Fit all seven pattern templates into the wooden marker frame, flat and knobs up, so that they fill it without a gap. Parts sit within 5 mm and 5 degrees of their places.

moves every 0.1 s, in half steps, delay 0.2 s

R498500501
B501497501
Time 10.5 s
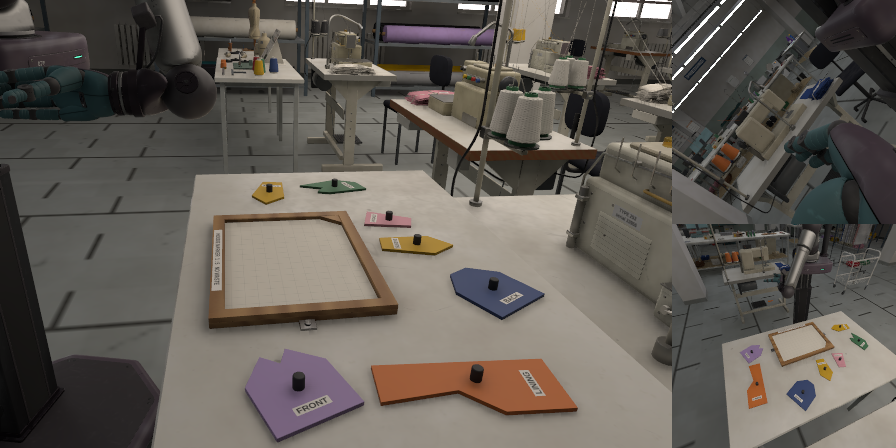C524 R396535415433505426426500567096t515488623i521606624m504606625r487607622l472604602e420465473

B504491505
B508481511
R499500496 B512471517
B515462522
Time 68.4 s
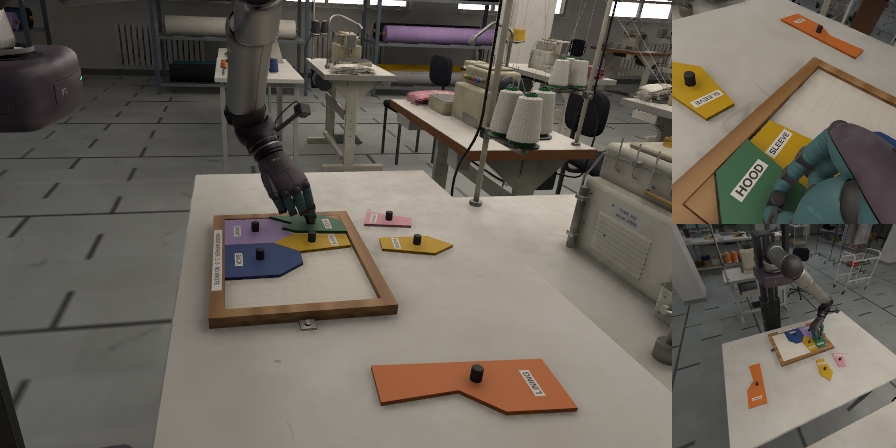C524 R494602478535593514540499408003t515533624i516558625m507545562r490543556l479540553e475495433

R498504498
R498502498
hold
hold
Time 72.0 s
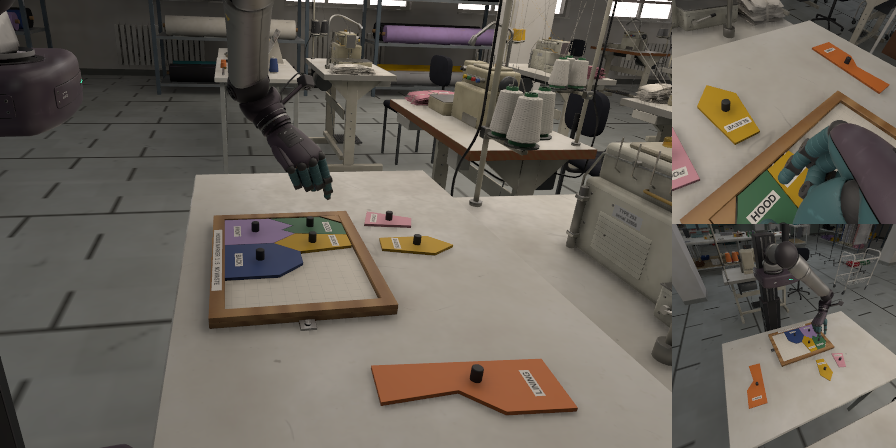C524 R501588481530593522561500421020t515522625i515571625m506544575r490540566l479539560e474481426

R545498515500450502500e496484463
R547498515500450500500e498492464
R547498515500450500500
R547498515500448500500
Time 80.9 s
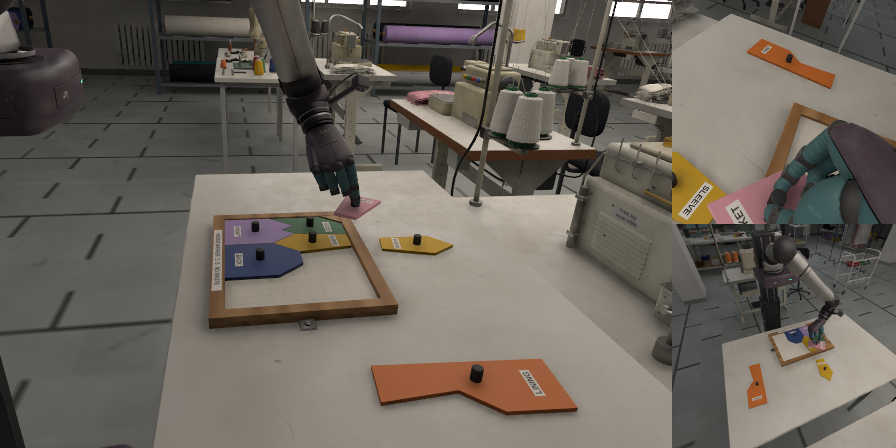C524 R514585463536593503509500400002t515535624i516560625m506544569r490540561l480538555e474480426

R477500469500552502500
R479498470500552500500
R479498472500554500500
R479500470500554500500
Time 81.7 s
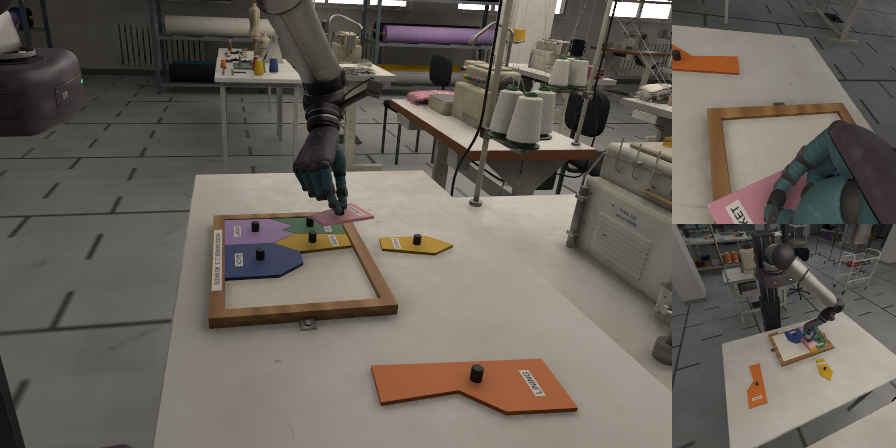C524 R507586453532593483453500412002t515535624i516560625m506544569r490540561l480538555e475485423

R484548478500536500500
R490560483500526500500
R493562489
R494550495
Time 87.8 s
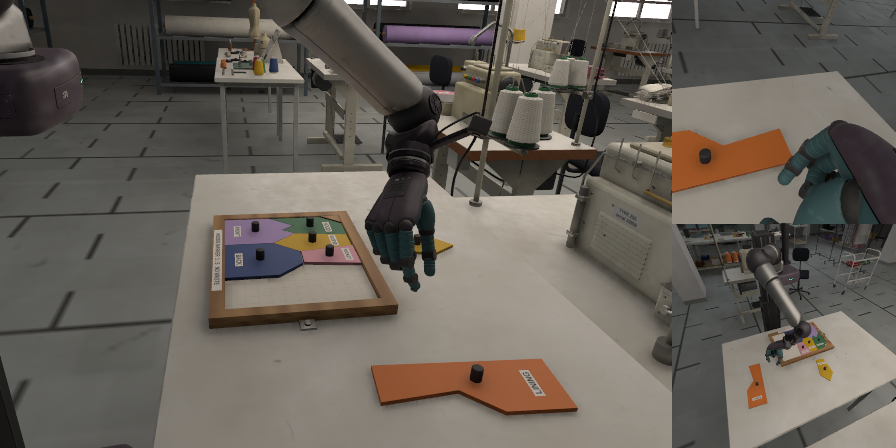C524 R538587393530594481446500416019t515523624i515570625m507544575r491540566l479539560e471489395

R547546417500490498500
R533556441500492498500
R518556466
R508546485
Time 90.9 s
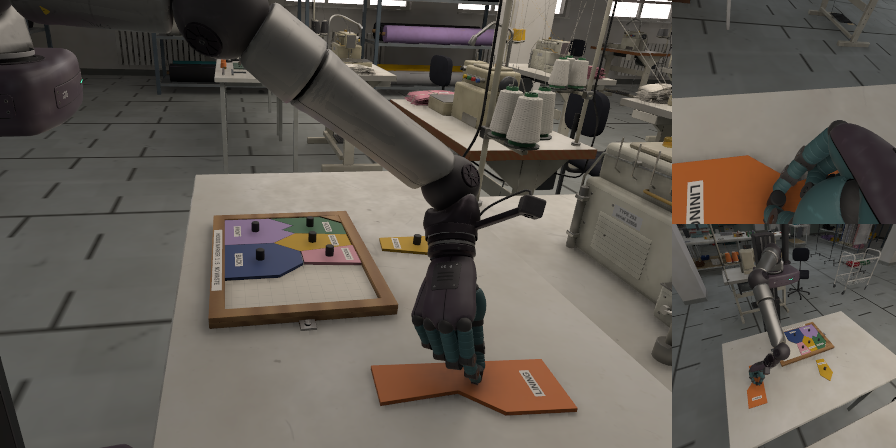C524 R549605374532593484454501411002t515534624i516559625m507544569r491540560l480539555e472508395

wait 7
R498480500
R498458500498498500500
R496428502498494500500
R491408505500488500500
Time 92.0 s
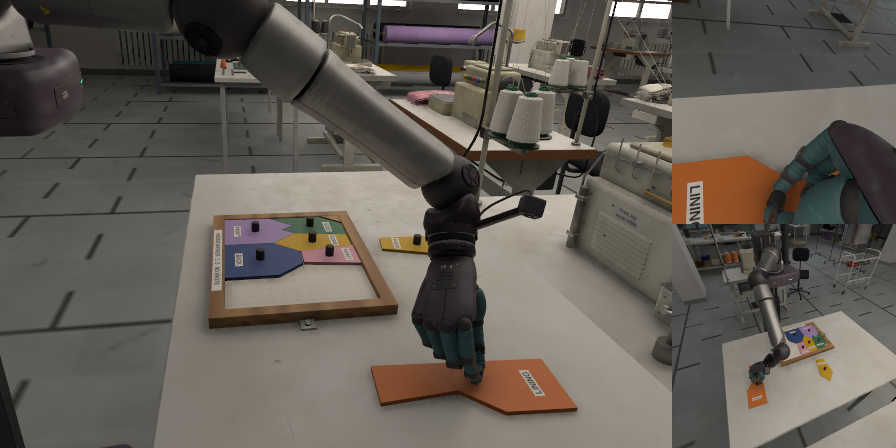C524 R549605374532593484454501411002t515534624i516559625m507544569r491540560l480538554e472506395

R483406510500476500500
R474416515500464500500
R466440520500454500500
R463462522500450500500
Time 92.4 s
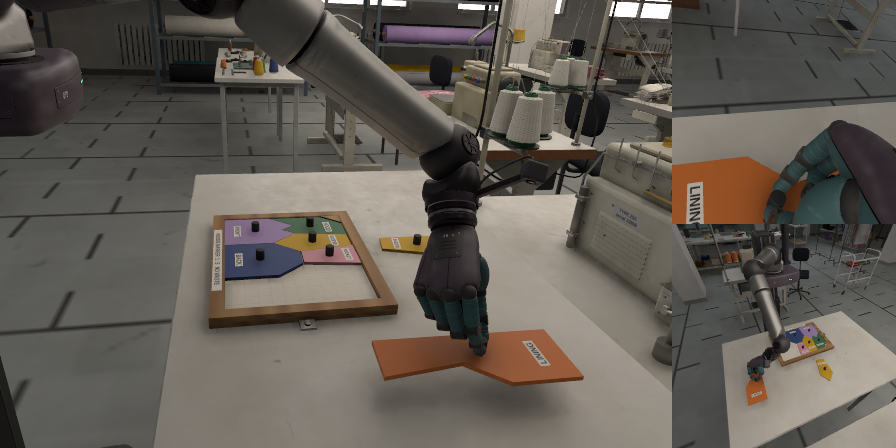C524 R548591375534593486461500408002t515534624i516559625m507544569r491540560l480538554e469491389

R461482522500448502500e466438460
R463492522500448502500
R463496522500448500500
R463498522500448500500
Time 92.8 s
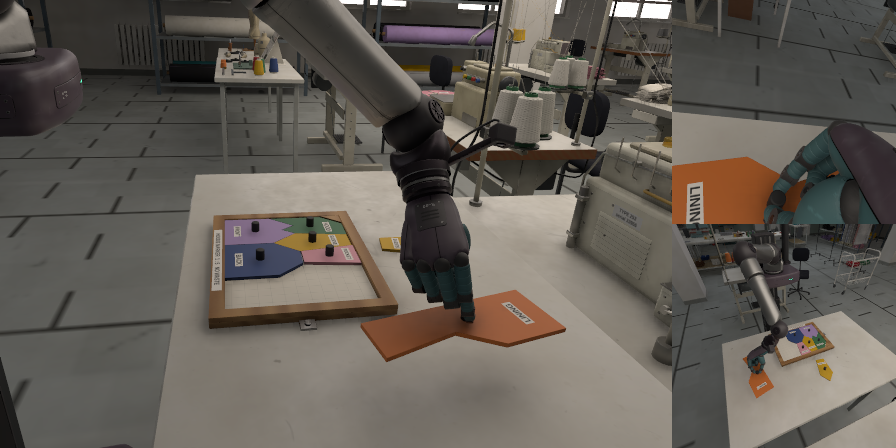C524 R543586378536593495487500401002t515534624i516559625m507544569r491540560l480538554e464479383

R463498522502448500500
R465498522502448500500
R465498522502448500500
R465496522500448500500
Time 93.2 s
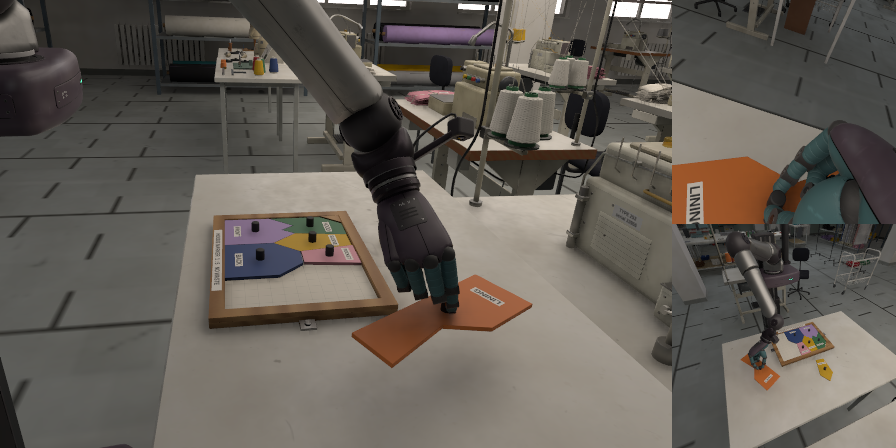C524 R538586382536593506516500401002t515534624i516559625m507544569r491540560l480538554e459473378

R465498522500448500500
R465498522500448500500e467482466
R465498522500448500500e464486462
R465498522500448500500
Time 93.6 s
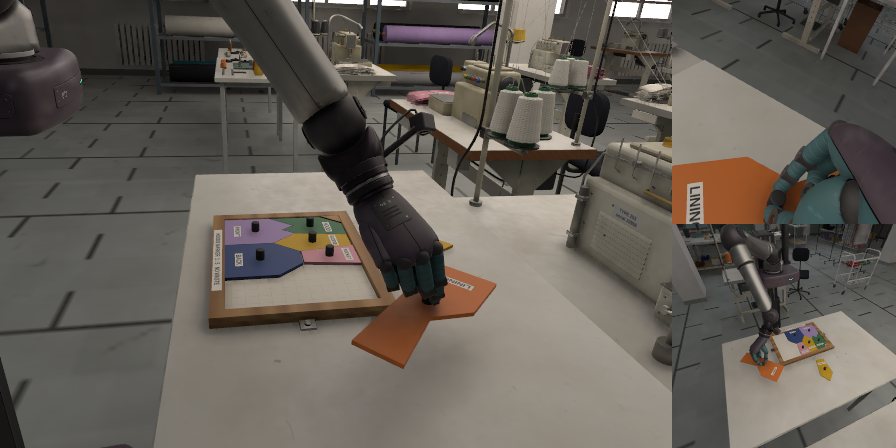C524 R533585386532593516543500410002t515534624i516559625m507544569r491540560l480538554e454468374

R465498522500448500500
R465498524500448500500
R467498523502448498500
R467498523502448498500
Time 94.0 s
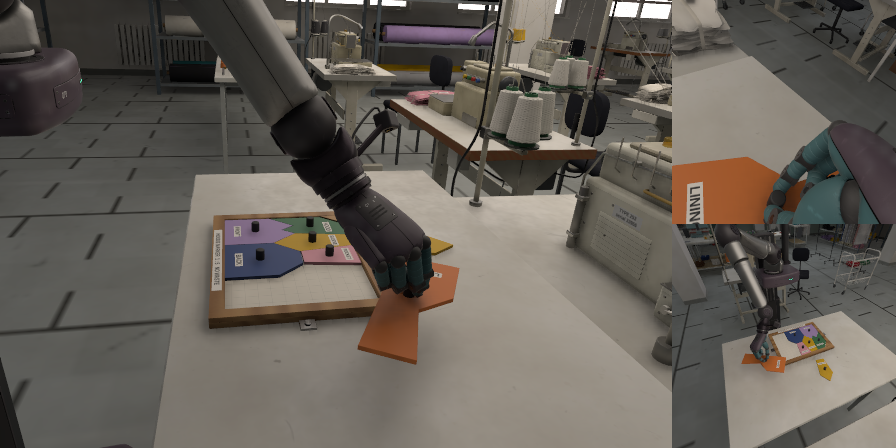C524 R527586390525593525570500428002t515534624i516559625m507544569r491540560l480538554e449467368

R467498523502448500500
R467498525500448500500
R467498525500448500500
R467498525500448500500
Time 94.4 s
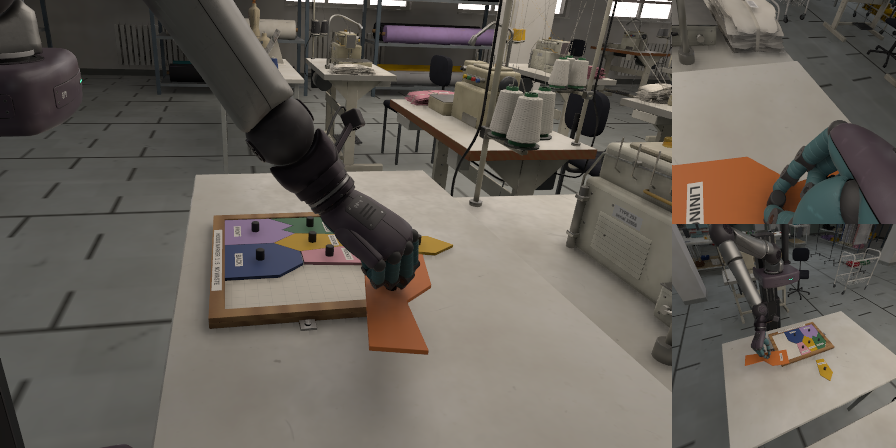C524 R523586393518593531585500448002t515534624i516559625m507544569r491540560l480538554e443467362

R467496523500448500500
R467496523500448500500
R467496523500448498500
R467498525502448498500
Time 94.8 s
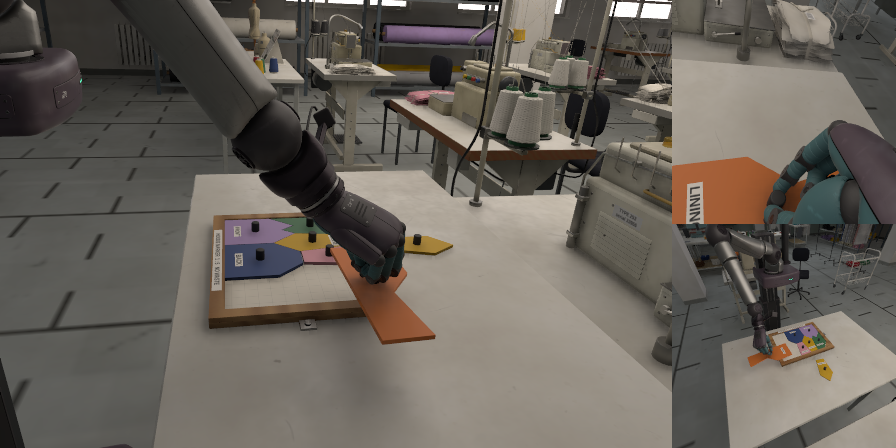C524 R517586397509593535597501474002t515534624i516559625m507544569r491540560l480538554e437470356

R467498525502448500500
R469498525500448500500
R469498527500448500500
R469498525500448500500
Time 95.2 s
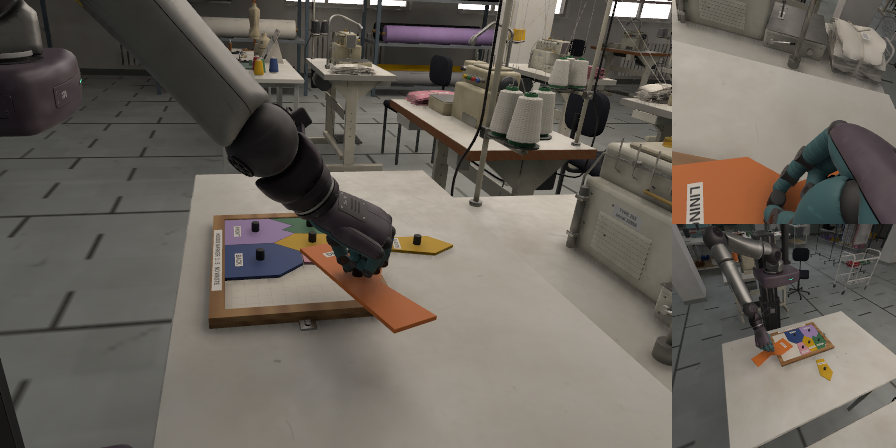C524 R512585401499593536600500503002t515534624i516559625m507544569r491540560l480538554e432473351

R467498525500448500500
R467498525500448500500
R467498525500448500500
R467496527502448500500e506518499
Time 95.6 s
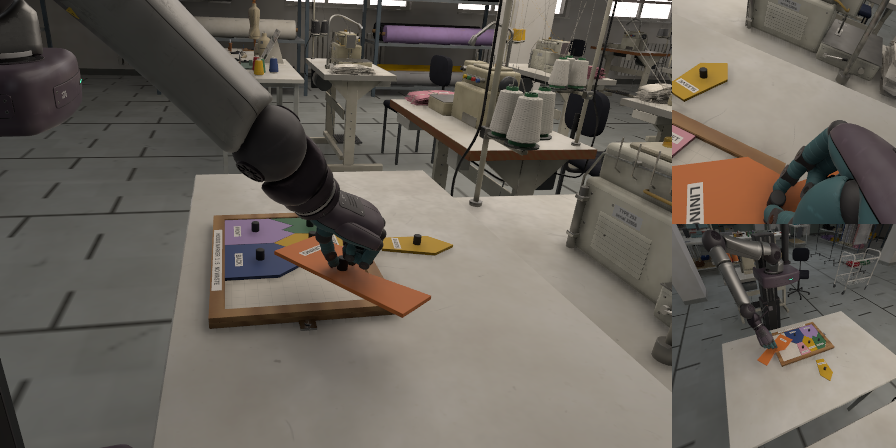C524 R507586405488593534595501531002t515534624i516559625m507544569r491540560l480538554e431477349

R467498527502448500500
R469496529502448500500
R469496529500448500500
R467498529500448500500
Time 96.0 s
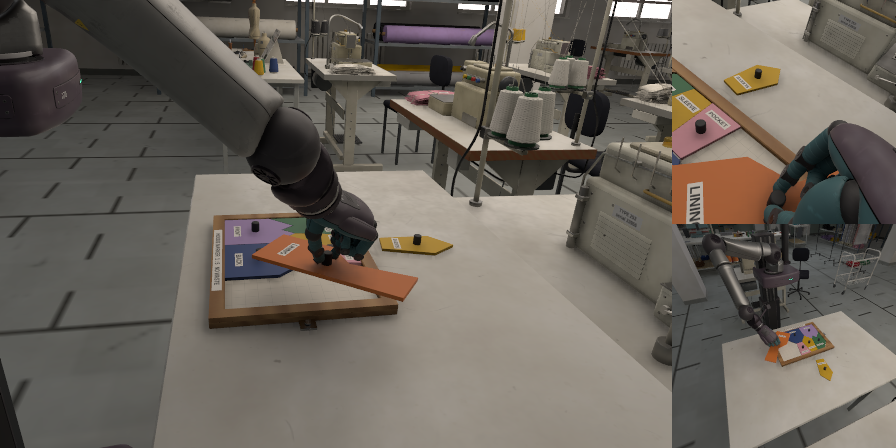C524 R502586409479593530582500557002t515534624i516559625m507544569r491540560l480538554e432480349

R467500527500448500500
R467504527500448500500
R469514527500450500500
R471526525500454500500
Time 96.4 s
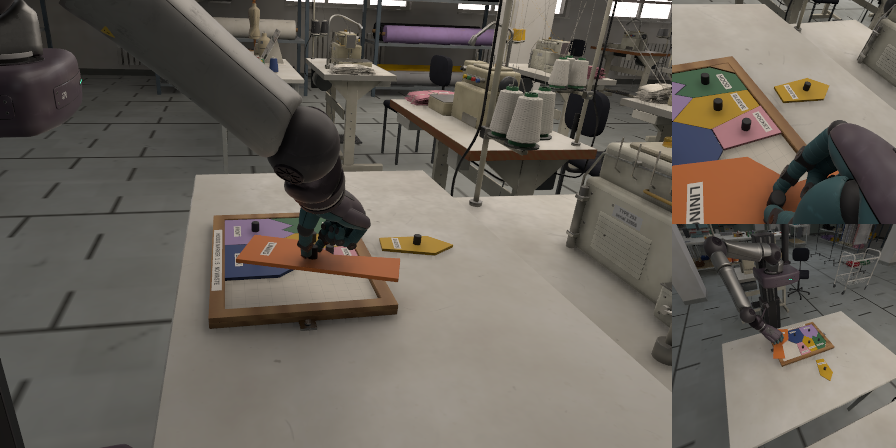C524 R496586413471593522560500580002t515534624i516559625m507544569r491540560l480538554e436482351

R476546522500464500500
R482560514500474500500
R487560509
R494550503
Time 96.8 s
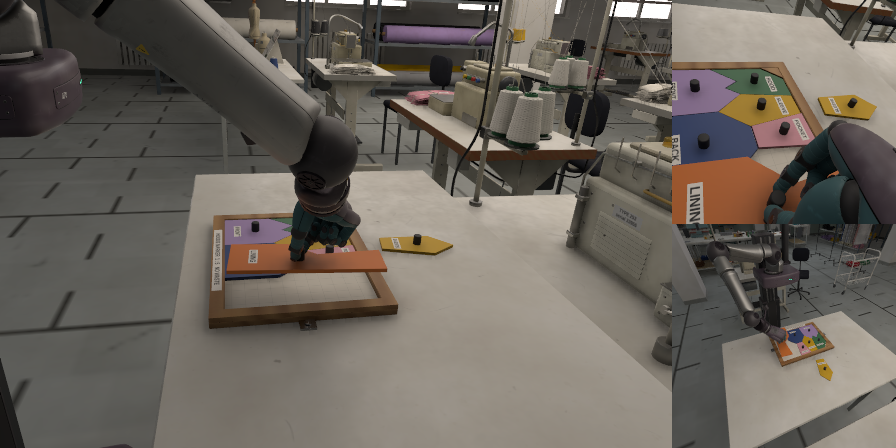C524 R493591416467593515543500590002t515534624i516559625m507544569r491540560l480538554e441488353

R496530502
hold
hold
R498500502
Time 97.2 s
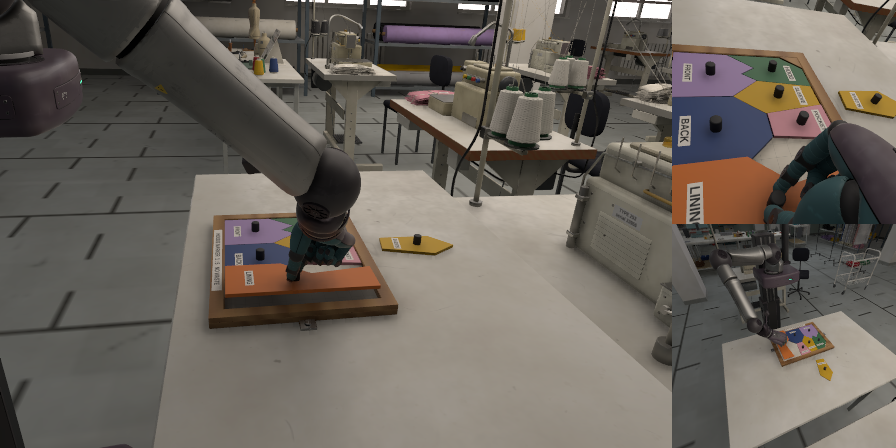C524 R492598417466593514539500592002t515534624i516559625m507544569r491540560l480538554e443493354

hold
hold
R498500500502500498500
R496504498504500498500
R496508496504502498500
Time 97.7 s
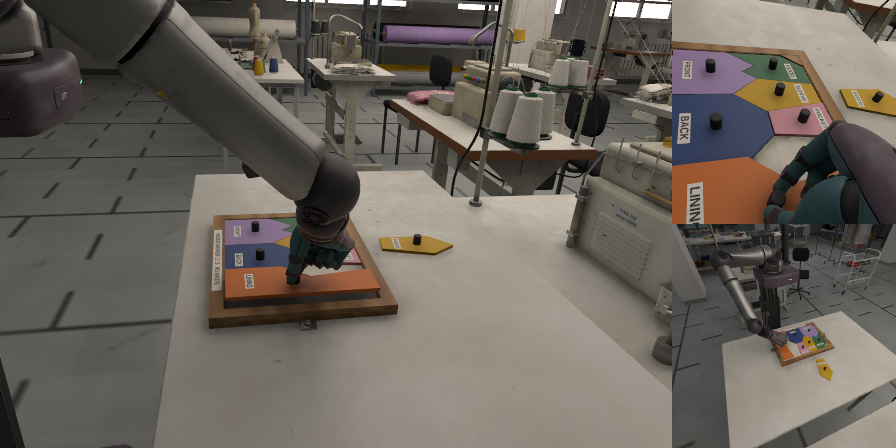C524 R492599417466593514539500592002t515534624i516559625m507544569r491540560l480538554e443493354

R496512498504502500500
R498512500
R498512500
R498510500
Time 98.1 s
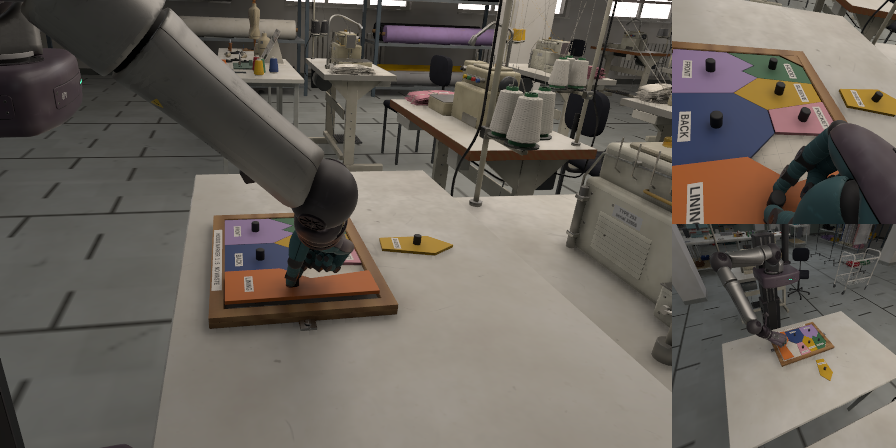C524 R492600416467593516539498592002t515534624i516559625m507544569r491540560l480538554e442496353

R498508500
R498506500
R498504500
R498504498
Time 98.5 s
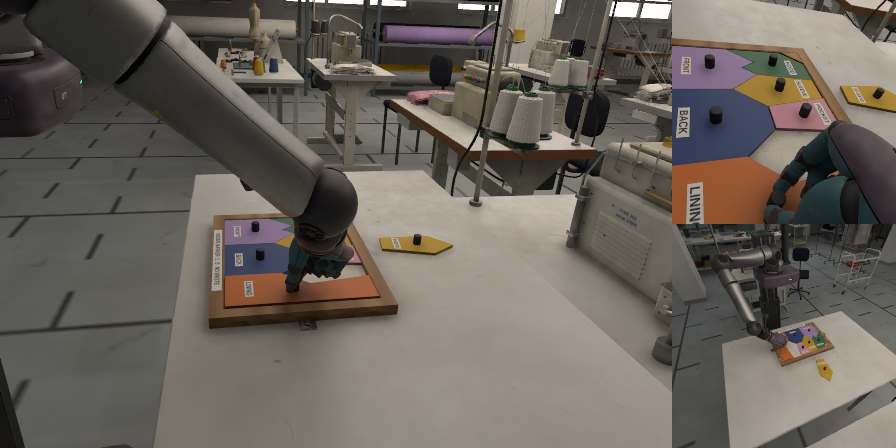C524 R492602416467593517540498592002t515534624i516559625m507544569r491540560l480538554e442497353

hold
hold
R498500500
hold
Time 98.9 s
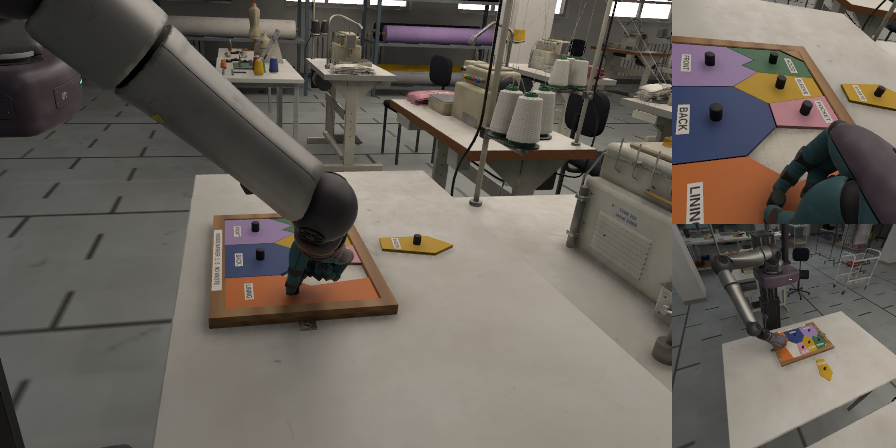C524 R492603416467593517539498592002t515534624i516559625m507544569r491540560l480538554e442498353

hold
Rt501506498i501493498l500499500
Rt500501500i500499500l500499500
Rt500498500i500502500l500501500
Rt500496500i500504500l500501500
Rt500495500i500505500
hold
Ri499503500m500500502r500500502l500500502
Rr500501504l500500503
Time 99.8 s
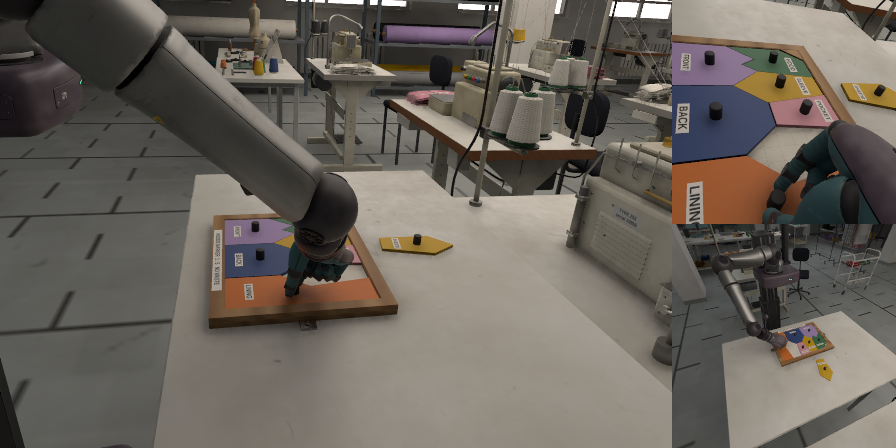C524 R492603416467593517540498592009t515529624i516564626m507544569r491540560l479539554e442498353

hold
Rt500499500m499500502r499500503l500501503
Rl500500502
Rm500500502r500500502
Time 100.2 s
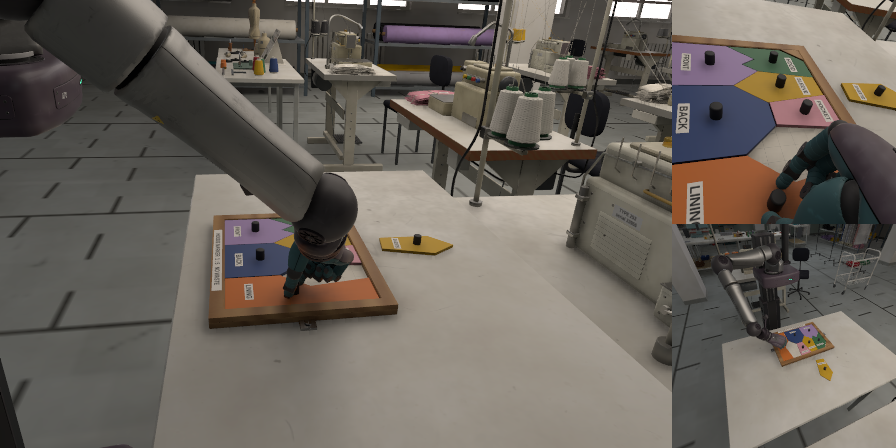C524 R492603416467593517540498592012t515528624i515566626m506544572r490540564l479539558e442498353

Rm500500502l500500501
Rr500500501
hold
R498492502t500495501i500505500
R498476502
R502452504t500496500
R512430515500506500500
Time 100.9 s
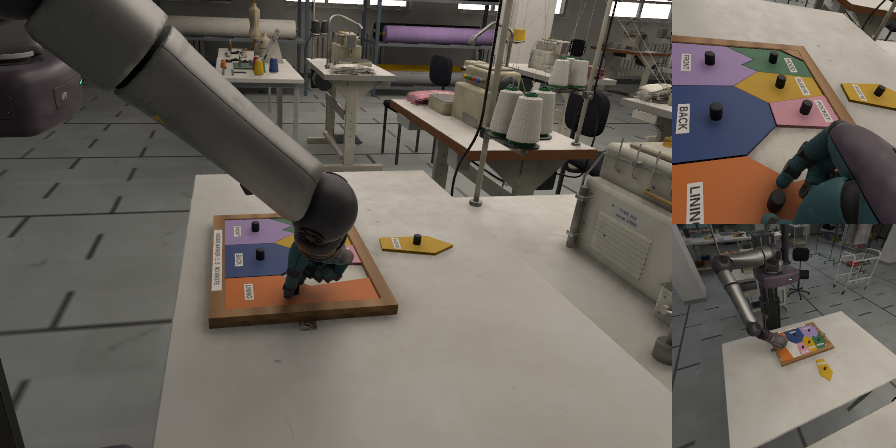C524 R492602416467593517540498592017t515524625i516569626m506544574r490540566l478539559e442497353

R531422533500512500500
R558428559498522500500
R580444579498530500500
R595464593498536500500
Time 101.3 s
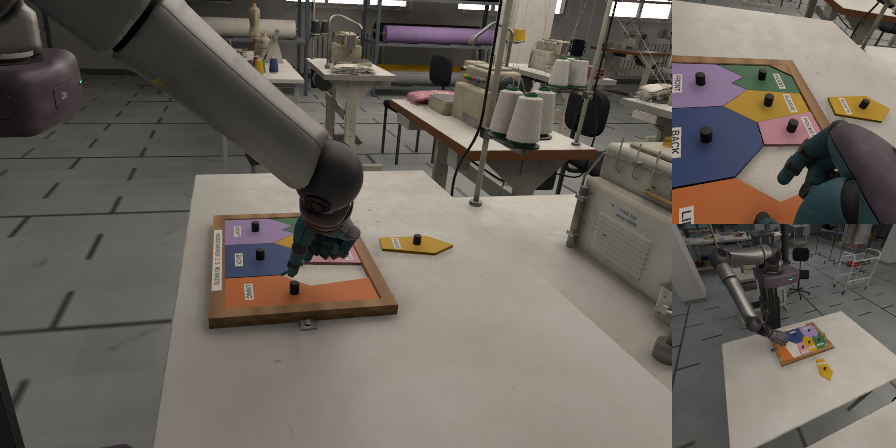C524 R498590421468593518546498589019t515523624i516571626m506544574r490540566l478539559e443489354

R602480600500540498500
R604490602500540498500
R605496604498542498500
R605498604498542500500
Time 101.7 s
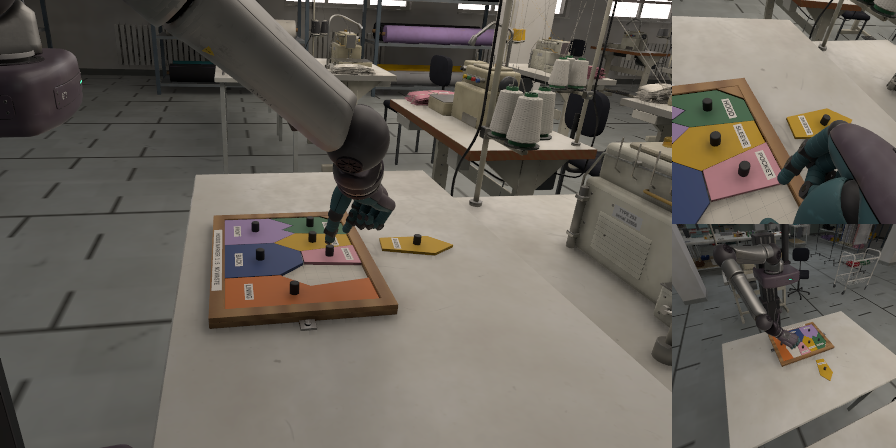C524 R512587435472593523562499579019t515523624i516571626m506544574r490540566l478539559e452486364

R605500604498542500500
R605502604498540500500
R602508601498540498500
R596522595498538498500
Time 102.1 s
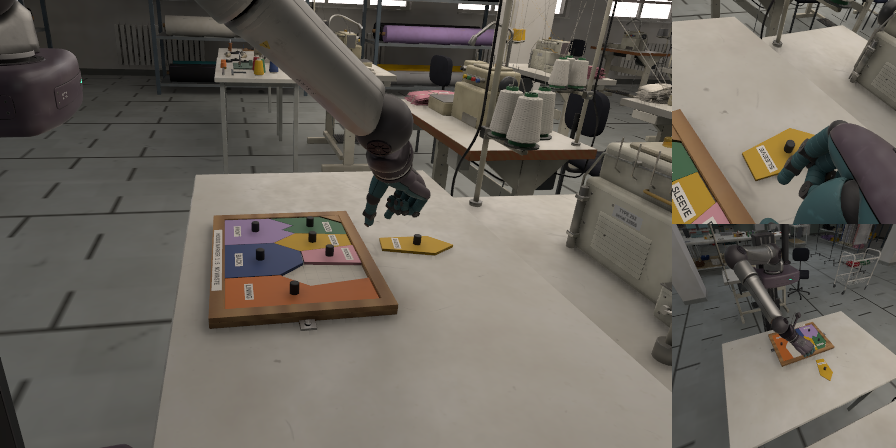C524 R529587451477593528578500563019t515523624i516571626m506544574r490540566l478539559e463486379

R582536581498534498500
R562552561500526498500
R540558541500516498500
R520556520
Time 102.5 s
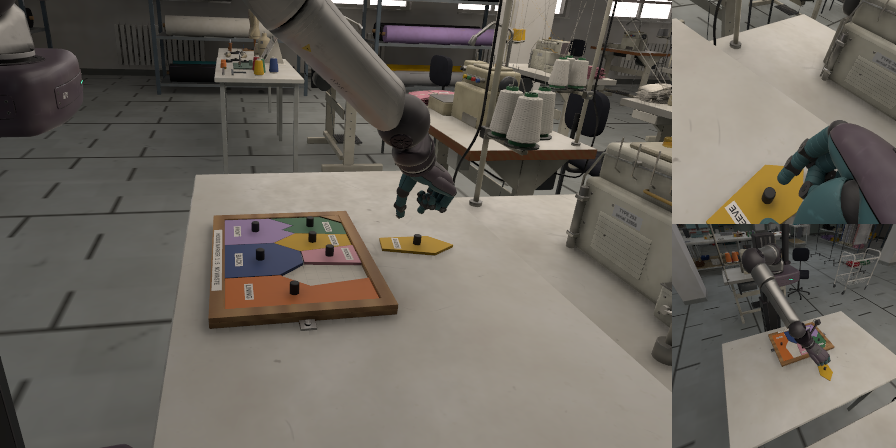C524 R544592465483593531588500548019t515523624i516571626m506544574r490540566l478539559e471489396

R509542509
hold
R500510502498502500500
hold
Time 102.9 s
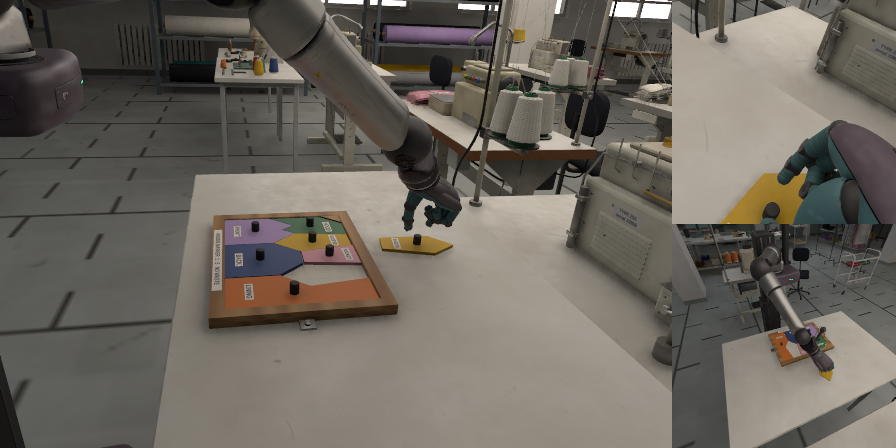C524 R547600468484593532590500545019t515523624i516571626m506544574r490540566l478539559e473497400

hold
R498500500500500500500
hold
hold
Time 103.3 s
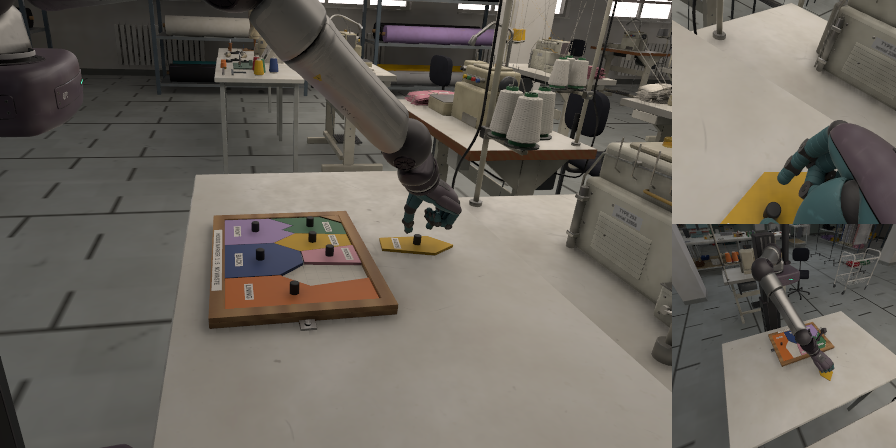C524 R547600468484594532590500544019t515523624i516571626m506544574r490540566l478539559e473496401

R496504498t500505500i500495500
R496510498
R496520498i500495500
R498526498t500504500i500494500
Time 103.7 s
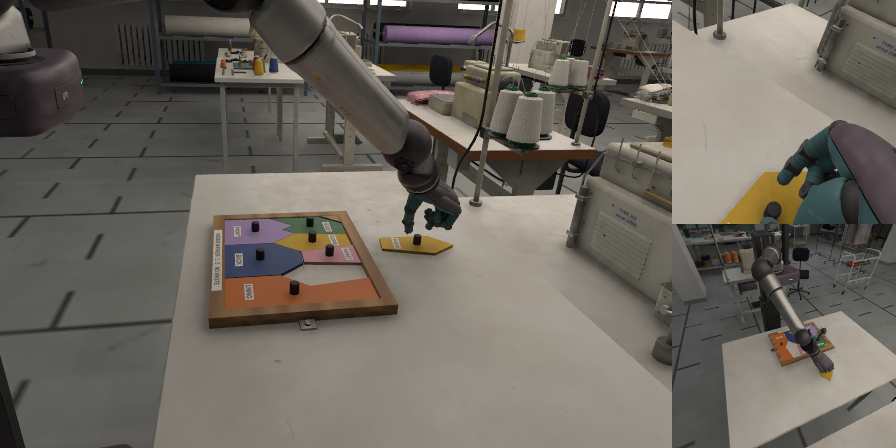C524 R547601468484593532590500544014t515526624i516568626m506544574r490540566l478539559e473497401

R498524498t500503500i500495500
R500518500t500503500i500494500
R498512500t499503500i500494500
Rt499504500i500494500
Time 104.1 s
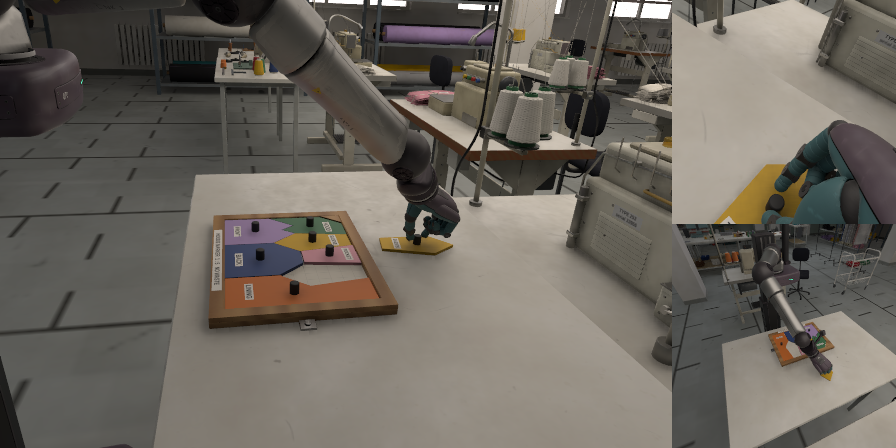C524 R547605468484593532590500544008t515530624i516562626m506544574r490540566l478539559e474501401

Rt500504500i501494500
Rt501502500i501496499
Rt501506498i501492497m500500498r500500498l501500499
Rt501510496i502489495m500500497r500500497l501500497
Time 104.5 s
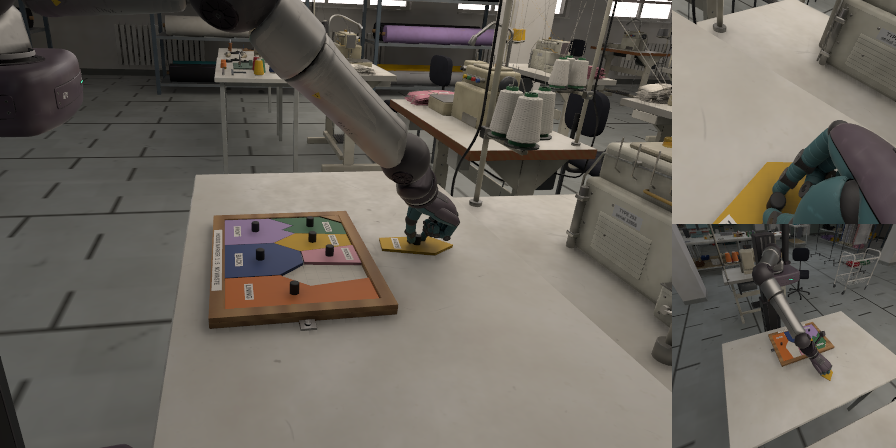C524 R547605468484593532590500544004t515531625i516558626m506544574r490540566l478539559e474501401

Rt501511496i502489495m500500497
Rt501512497i502488496m500500497r500500497
Rm500500497l501500498
hold
Rl501499499
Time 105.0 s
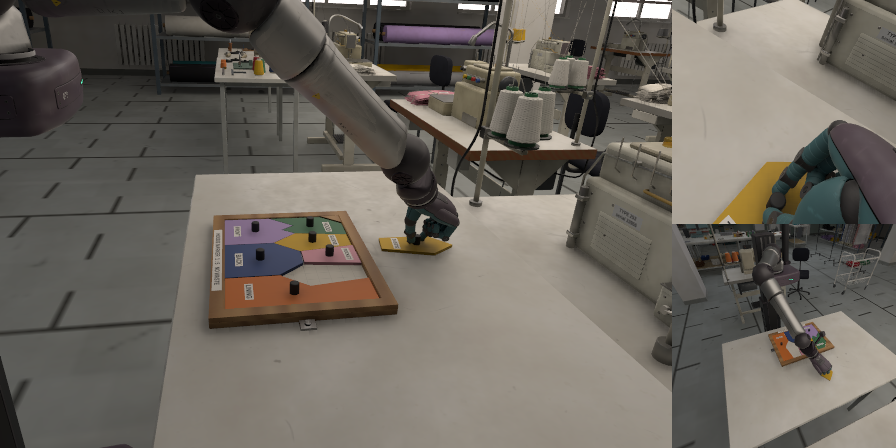C524 R547606468484593532590500544003t515532624i516557626m506544570r490540562l479539556e474502401

Rl501499499
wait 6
R498480500
R498458500
R496428498500506498500
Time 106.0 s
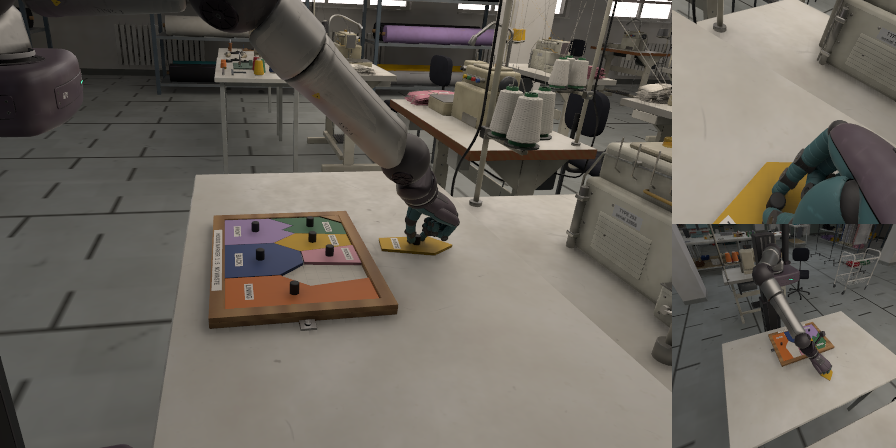C524 R547605468484593532590500544003t515532624i516557626m506544569r490540562l480538555e474501401

R490408495500512500500
R483406488500526500500
R476418483500538500500
R470442479500546500500
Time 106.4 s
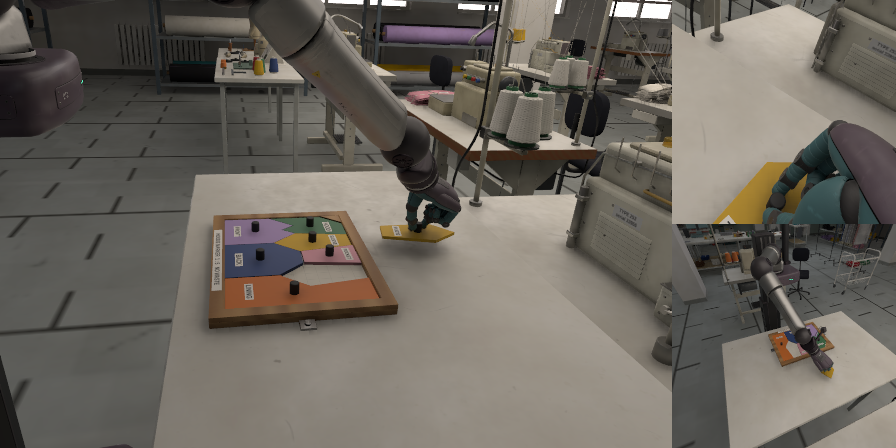C524 R546595468486593532591500541003t515532624i516557626m506544569r490540562l480538555e472488400

R468464478500550500500
R466482476500552500500
R466492476500554500500
R466496476500554500500
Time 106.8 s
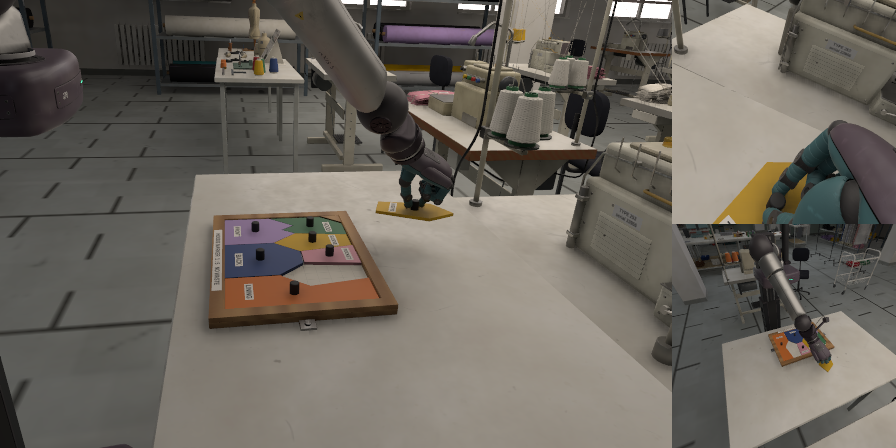C524 R542586465494593535599500517003t515532624i516557626m506544569r490540562l480538555e470472406

R468496476500554500500
R468498476498552500500
R468498476498552500500
R468498476498552500500
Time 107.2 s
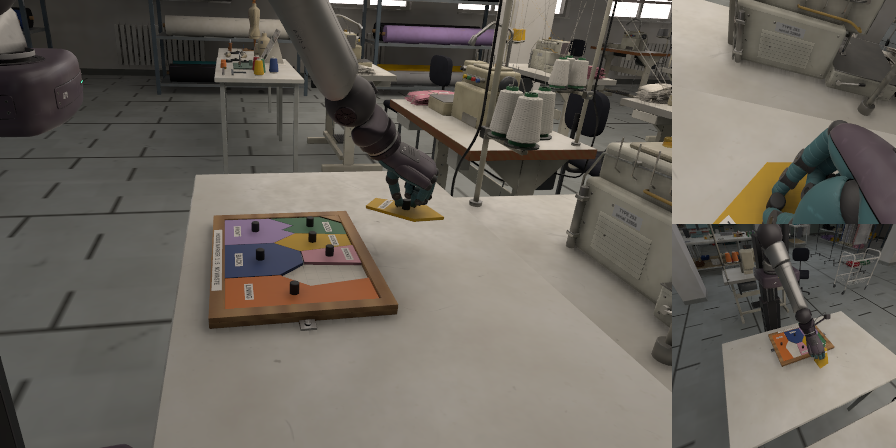C524 R538585461504593536599500488003t515532624i516557626m506544569r490540562l480538555e468464417

R468498476500554500500
R466498478500554500500
R466498478500552500500
R466498478498552500500
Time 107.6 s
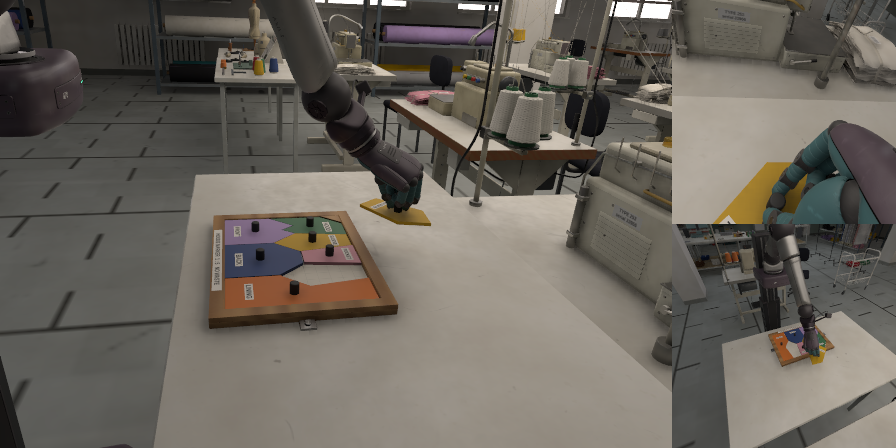C524 R534585458515593533592500460003t515532624i516557626m506544569r490540562l480538555e465459429

R468498478498552502500
R468500480498554502500
R468500480500554502500
R466500478500554500500
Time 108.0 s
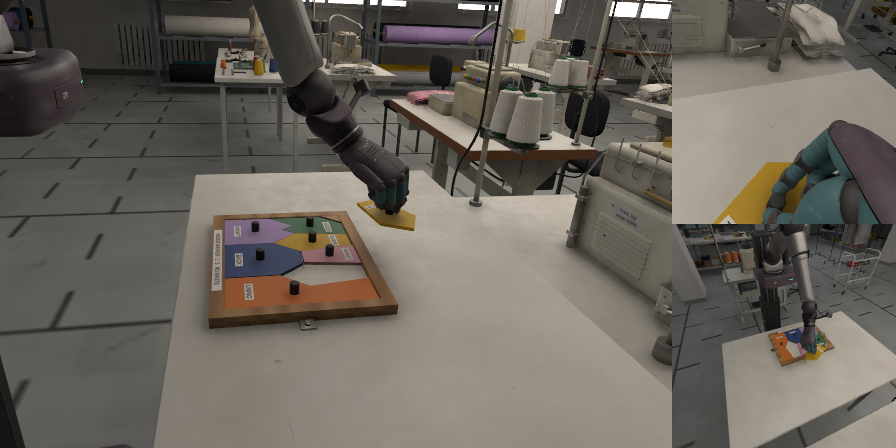C524 R529585454523593527576500435003t515532624i516557626m506544569r490540562l480538555e463458440

R466500478500552500500
R466500480500552500500
R468500480500552500500
R470500481500552502500
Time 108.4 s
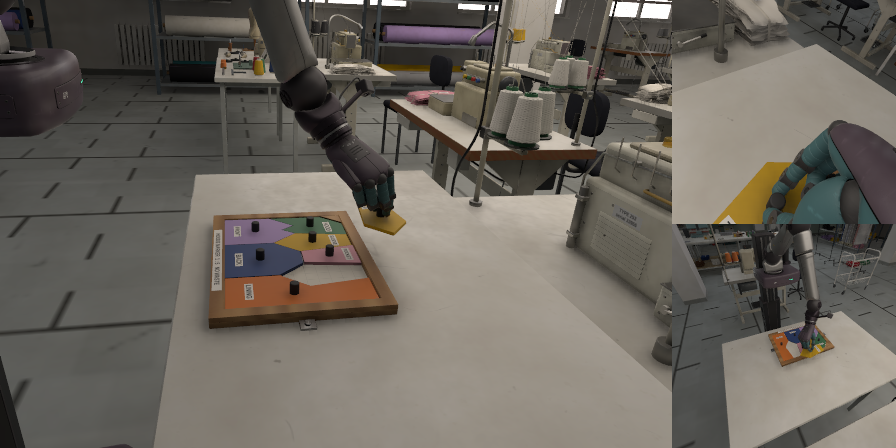C524 R525585451530593520554500416003t515532624i516557626m506544569r490540562l480538555e461458444

R470498479500554502500
R470498479500554500500
R468498478500554500500
R470498481500552500500
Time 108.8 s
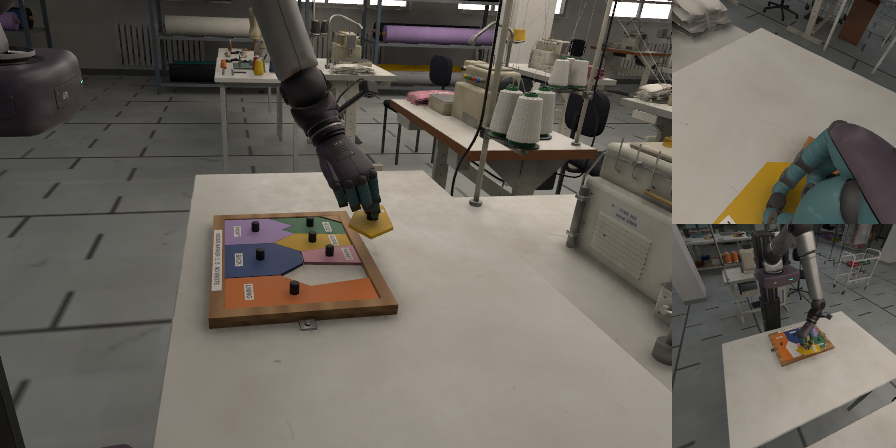C524 R520585448534593510528500404003t515532624i516557626m506544569r490540562l480538555e462459445

R470500481500552500500
R470500479500552502500
R470500481500552500500
R472498481500552500500
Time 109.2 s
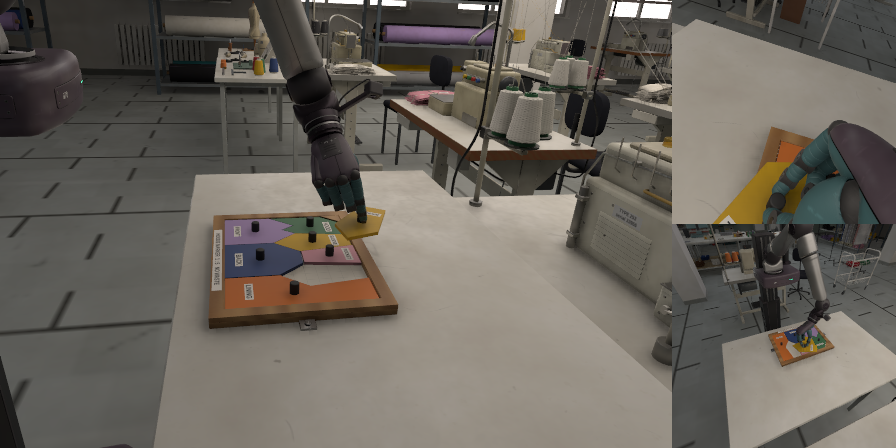C524 R516585444536593500499500400003t515532624i516557626m506544569r490540562l480538555e463461445

R472498481500554500500
R472498479500554500500
R472498479500554502500
R472498479500552500500
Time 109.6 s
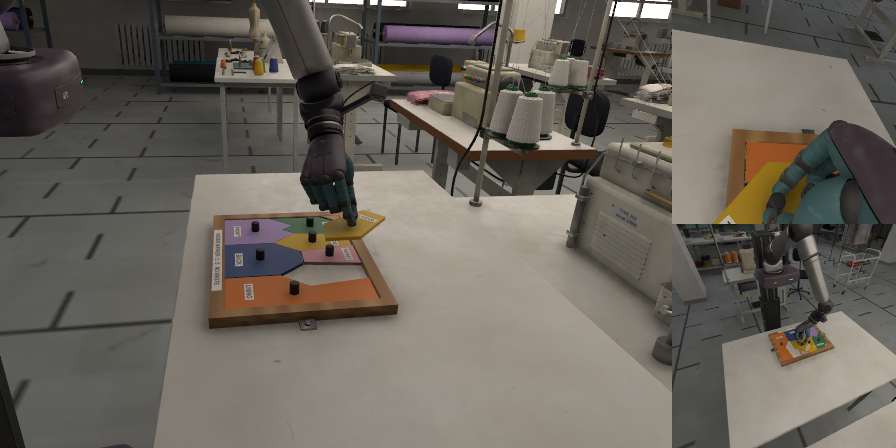C524 R511585441534593489470500405003t515532624i516557626m506544569r490540562l480538555e465464444

R472498479500552500500
R472500479500552500500
R472504479500552500500
R474514481500550500500
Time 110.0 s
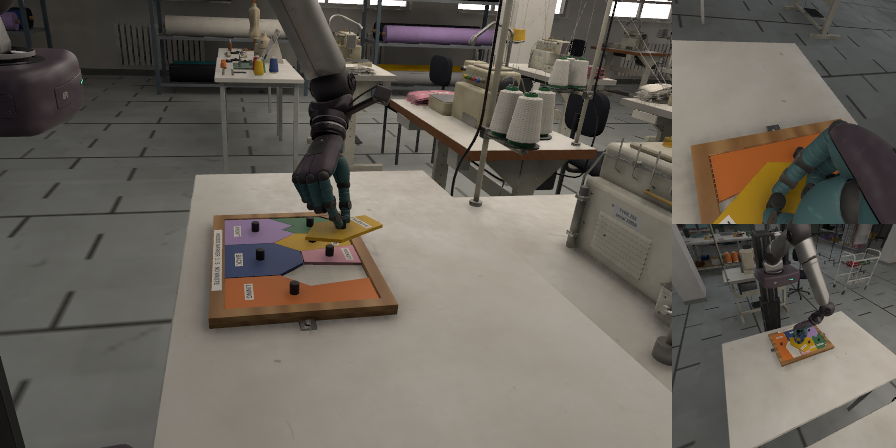C524 R507585438530593480444500417003t515532624i516557626m506544569r490540562l480538555e467466441

R476528481500546500500
R480548484500538500500
R485562488500528500500
R491562493
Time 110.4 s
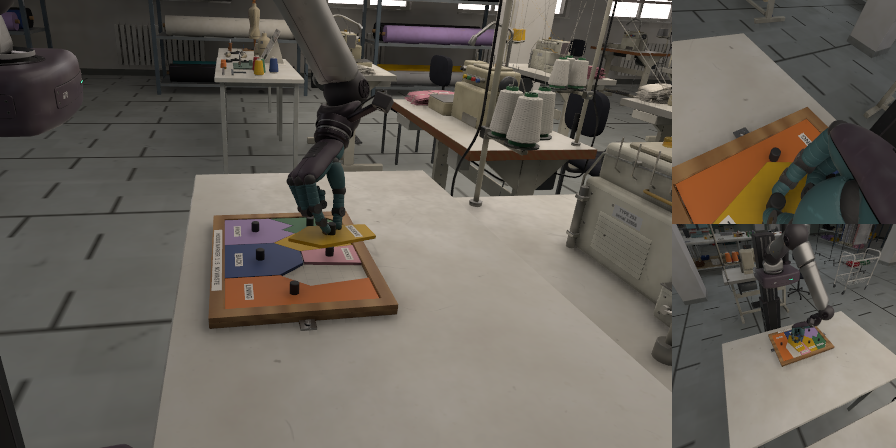C524 R503588435523593472424500435003t515532624i516557626m506544569r490540562l480538555e469471438

R494550495
R496530498502502500500
R498514498
hold
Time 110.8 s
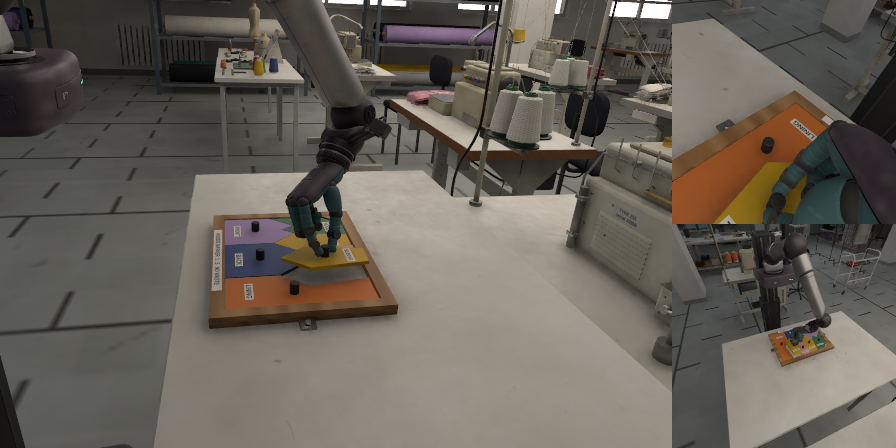C524 R501597434520593470418500443003t515532624i516557626m506544569r490540562l480538555e472479438

hold
hold
hold
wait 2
R498500496
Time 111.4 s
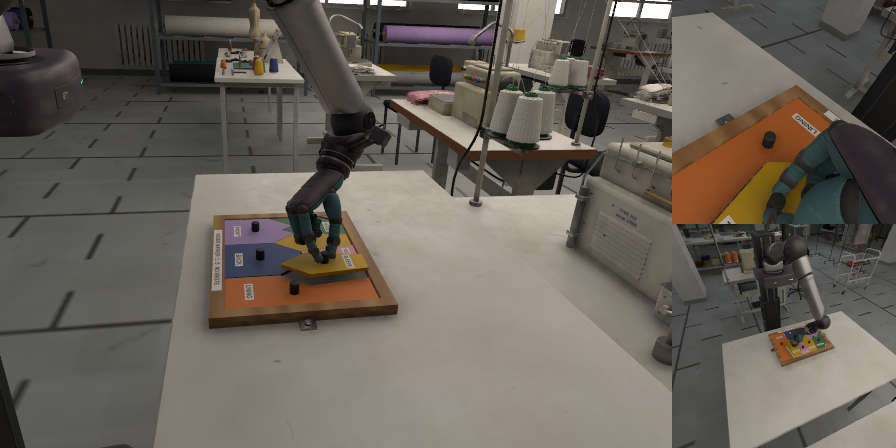C524 R501599433520594471418500443003t515532624i516557626m506544569r490540562l480538555e472479438

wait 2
R498500498
R498504496500500498500
R498508496500500496500
R498512496
